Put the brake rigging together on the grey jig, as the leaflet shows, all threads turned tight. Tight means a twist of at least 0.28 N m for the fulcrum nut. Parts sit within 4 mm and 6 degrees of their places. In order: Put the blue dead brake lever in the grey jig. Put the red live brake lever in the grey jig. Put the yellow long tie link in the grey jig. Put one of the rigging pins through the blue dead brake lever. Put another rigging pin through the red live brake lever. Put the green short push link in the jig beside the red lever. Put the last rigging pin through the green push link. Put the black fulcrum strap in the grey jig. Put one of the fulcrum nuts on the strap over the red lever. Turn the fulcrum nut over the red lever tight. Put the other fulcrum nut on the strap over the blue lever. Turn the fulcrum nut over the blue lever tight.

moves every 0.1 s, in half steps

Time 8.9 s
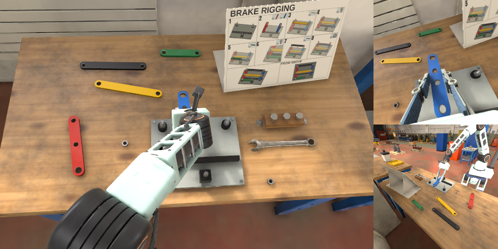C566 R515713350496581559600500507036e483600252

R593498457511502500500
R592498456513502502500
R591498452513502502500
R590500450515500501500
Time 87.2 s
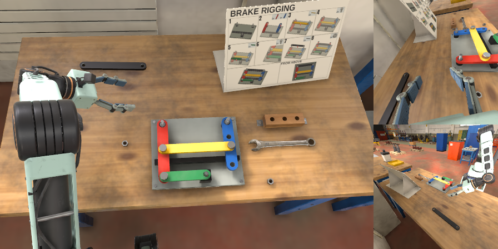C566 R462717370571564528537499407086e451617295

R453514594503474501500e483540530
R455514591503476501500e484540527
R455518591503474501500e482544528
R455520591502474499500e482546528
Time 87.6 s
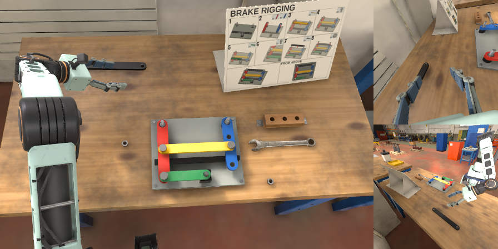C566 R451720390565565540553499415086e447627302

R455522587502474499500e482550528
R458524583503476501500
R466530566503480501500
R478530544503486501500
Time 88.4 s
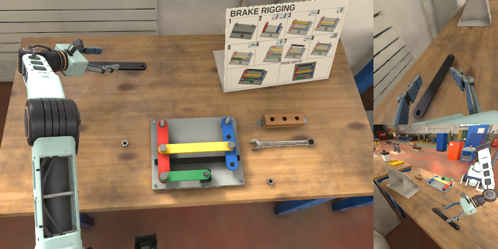C566 R441728410556564552568500426086e442641309

R508522505500500500488
R515542512500498500484
R512548509
R508536504500500500500
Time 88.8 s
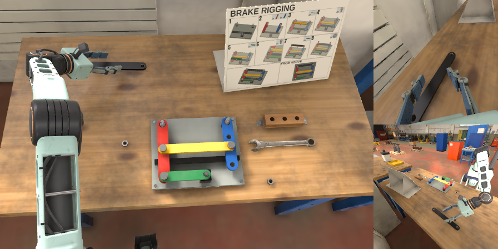C566 R444735412556564552568500427070e442645310

R501520502
R500508500
hold
hold
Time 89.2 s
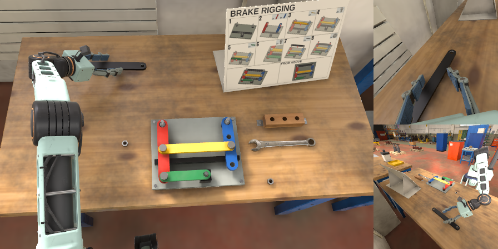C566 R444738412556564552568500427070e442647311

R500500500500500500474
hold
hold
hold
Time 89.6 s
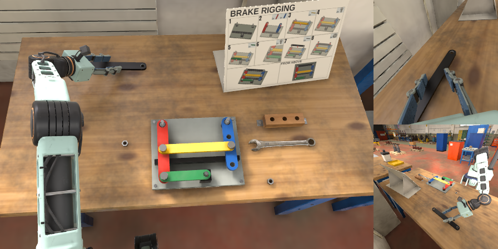C566 R444738412556564552568500427050e442647311

hold
hold
R500506500500498500500
R502506499500490500500
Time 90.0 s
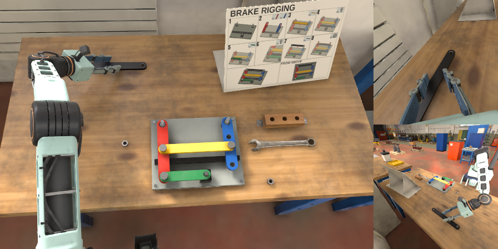C566 R444737412556564552568500427045e442647311

R503504501498480501500
R503506501498472501500e537468491
R502506499500468500500
R501506497498464501500
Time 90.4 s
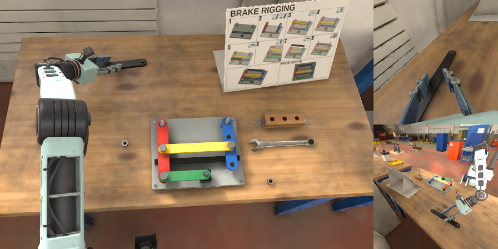C566 R444737412546563562580501440045e448640309

R502506499497464499500
R504506499497464499500
R503506497498464501500
R503506497498464501500
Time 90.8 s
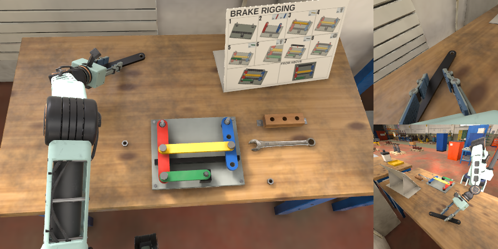C566 R445737412529563572593501463045e455633305

R501508497497464499500e547488489
R501508497497466499500
R501508496496468501500
R501508496496474501500
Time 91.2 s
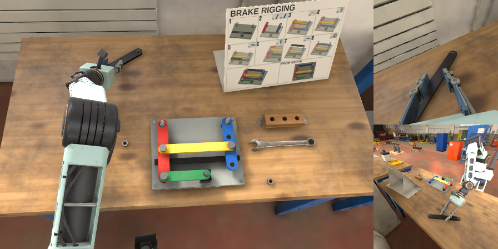C566 R445737412511563577599500486045e465630303

R499510496497482499500
R497510499497490499500
R497510499498494501525
hold
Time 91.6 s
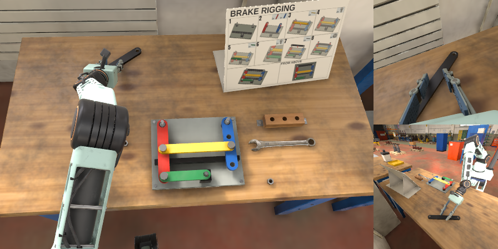C566 R445736411505563577600500494046e469630302

hold
hold
hold
R500500500
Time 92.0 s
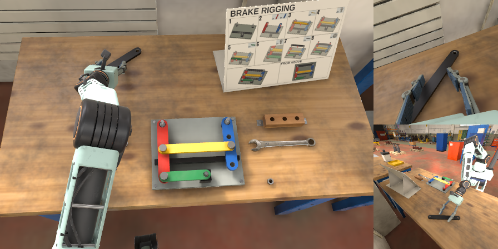C566 R445738411504564577600500495070e469631302

hold
hold
R500500500499510498500
R501500502500520500497
R497500503500528500500
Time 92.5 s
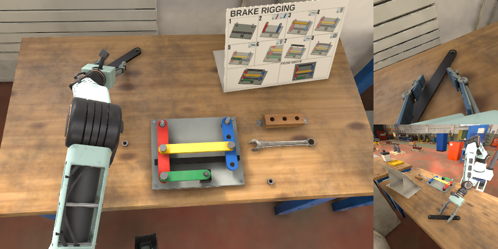C566 R445738412511564576599501485067e466631303

R499500503500534500493
R496498501500536500500
R498500501499538498496
R498500501499536498500
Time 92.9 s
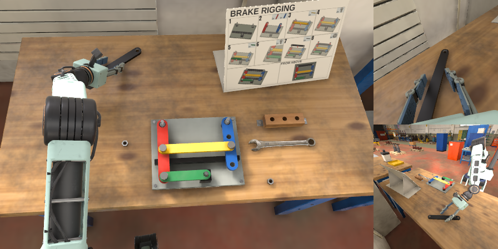C566 R445738412531564570591500459058e454633306

R498502501500536500495
R498500501500536500500
R498502501499536498496
R496500501500534500500
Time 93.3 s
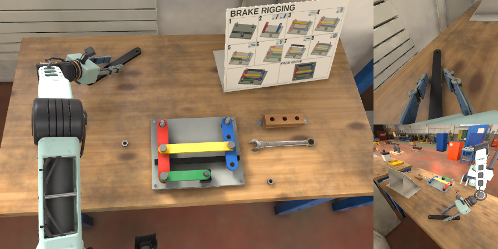C566 R445738412549564559577500436049e446640309

R498500501500532500496
R500498500500526500500
R498500501500518500500
R500500500
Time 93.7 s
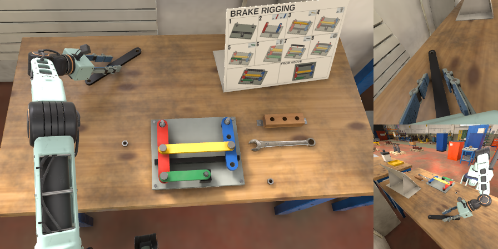C566 R444738412558565549565500424044e440648311

hold
hold
R501500502500500500460
R501500502500500500460
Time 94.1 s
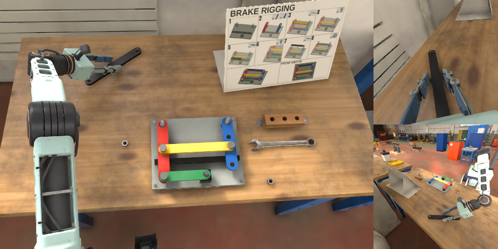C566 R444738412558565549565500424039e439648311

R500500500500500500460
R500500500500500500467
hold
hold
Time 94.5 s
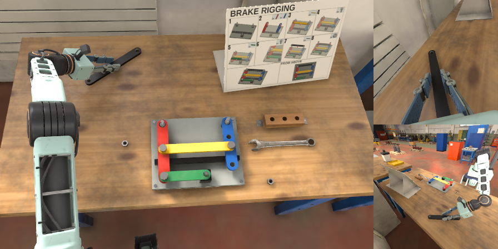C566 R444738412558565549565500424029e439648311

hold
hold
R505470496e510482498
R515442488500504500500e519458489
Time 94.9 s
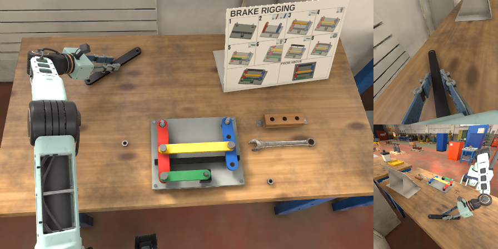C566 R445735412558565549564500424029e440647311

R540434468502510499500e527440481
R564450447502516499500e535438479
R579464437499520498500e539442477
R581468436499520498500
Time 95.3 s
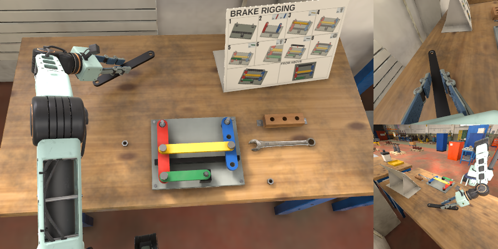C566 R459725400564565542555500417029e448634306

R580472434500522500500
R580474434500522500500
R580474434499522498500
R582474432499520498500e537462472
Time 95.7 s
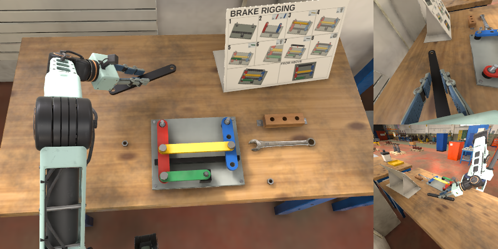C566 R476720386569565532542500409029e455623300

R580476434500520500500
R580478434500522500500
R580480434500522500500
R580484434499520498500
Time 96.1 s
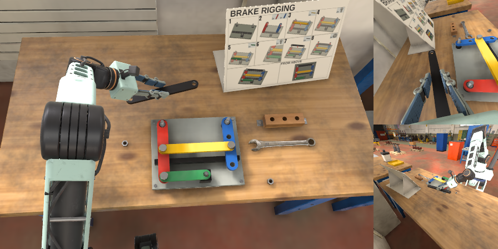C566 R494716371573565521528500404029e463615293

R582486432499520498500
R578488435500520500500
R582492432500522500500e533484475
R577498436499520498500
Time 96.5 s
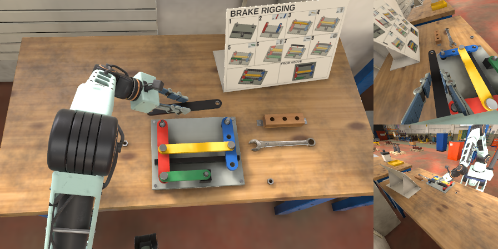C566 R512715357575565510513500401029e469610287

R561508450499516498500
R537516467500510500500
R519512482499506498500
R506502493499502498500
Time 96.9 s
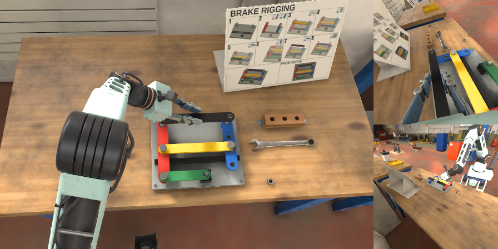C566 R520718351576565505506500400029e473610286

hold
hold
hold
hold
R498508501
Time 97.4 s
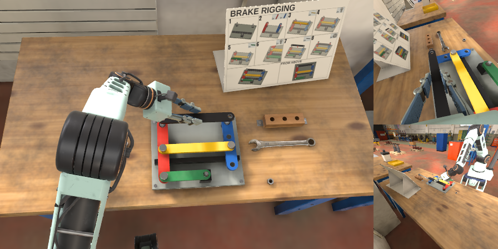C566 R519718351576565505506500400029e473610286

R497518499
R497522499
R499516498
R502510499
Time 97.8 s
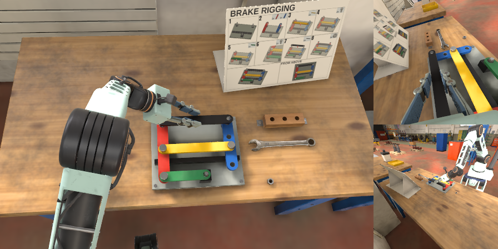C566 R519722351576565505506500400029e473613288

R500502500
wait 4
R500496500
hold
hold
R500504500
R500512500
